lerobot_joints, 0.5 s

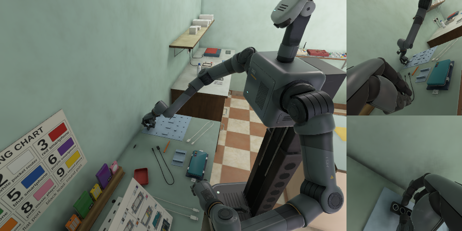R joints 41 43 -70 65 24 -49 88, 669 -319 842, -1 0 -100, 86 -50 -1, 6, tips 17 30 107, 25 60 109, 6 44 69, -13 41 62. L joints -12 35 12 90 -81 84 93, 408 284 981, 7 -43 -90, -34 84 -43, 0, tips 16 -41 123, 24 -52 124, 6 -51 124, -13 -52 121. Torso joints 797. Base. Camera 530 687 1687, -3 -80 -60, -100 6 -3
{"right_j1.pos": 41.3, "right_j2.pos": 43.5, "right_j3.pos": -69.9, "right_j4.pos": 64.8, "right_j5.pos": 23.7, "right_j6.pos": -48.7, "right_j7.pos": 88.1, "right_grip.pos": 6, "right_thumb_x.pos": 16.9, "right_thumb_y.pos": 29.9, "right_thumb_z.pos": 107.0, "right_index_x.pos": 25.2, "right_index_y.pos": 60.2, "right_index_z.pos": 108.8, "right_middle_x.pos": 5.6, "right_middle_y.pos": 44.1, "right_middle_z.pos": 69.3, "right_ring_x.pos": -13.2, "right_ring_y.pos": 40.7, "right_ring_z.pos": 61.8, "left_j1.pos": -11.9, "left_j2.pos": 34.6, "left_j3.pos": 11.8, "left_j4.pos": 89.9, "left_j5.pos": -80.9, "left_j6.pos": 84.4, "left_j7.pos": 93.2, "left_grip.pos": 0, "left_thumb_x.pos": 16.2, "left_thumb_y.pos": -41.2, "left_thumb_z.pos": 123.2, "left_index_x.pos": 23.9, "left_index_y.pos": -52.2, "left_index_z.pos": 124.5, "left_middle_x.pos": 5.6, "left_middle_y.pos": -50.6, "left_middle_z.pos": 124.4, "left_ring_x.pos": -13.0, "left_ring_y.pos": -51.6, "left_ring_z.pos": 121.1, "t1.pos": 796.5, "forward.pos": 0.0, "left.pos": 0.0, "turn_left.pos": 0.0}

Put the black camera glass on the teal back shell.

{"right_j1.pos": 35.4, "right_j2.pos": 49.1, "right_j3.pos": -69.6, "right_j4.pos": 88.1, "right_j5.pos": 15.7, "right_j6.pos": -62.9, "right_j7.pos": 98.2, "right_grip.pos": 0, "right_thumb_x.pos": 17.9, "right_thumb_y.pos": 36.9, "right_thumb_z.pos": 105.2, "right_index_x.pos": 24.7, "right_index_y.pos": 54.6, "right_index_z.pos": 106.5, "right_middle_x.pos": 5.6, "right_middle_y.pos": 44.1, "right_middle_z.pos": 64.9, "right_ring_x.pos": -13.3, "right_ring_y.pos": 41.7, "right_ring_z.pos": 57.4, "left_j1.pos": -11.8, "left_j2.pos": 34.6, "left_j3.pos": 11.8, "left_j4.pos": 89.9, "left_j5.pos": -80.9, "left_j6.pos": 84.4, "left_j7.pos": 93.2, "left_grip.pos": 0, "left_thumb_x.pos": 17.4, "left_thumb_y.pos": -44.1, "left_thumb_z.pos": 122.3, "left_index_x.pos": 23.9, "left_index_y.pos": -50.0, "left_index_z.pos": 123.8, "left_middle_x.pos": 5.6, "left_middle_y.pos": -49.8, "left_middle_z.pos": 124.1, "left_ring_x.pos": -13.5, "left_ring_y.pos": -51.8, "left_ring_z.pos": 121.1, "t1.pos": 796.2, "forward.pos": 0.1, "left.pos": 0.0, "turn_left.pos": 0.0}
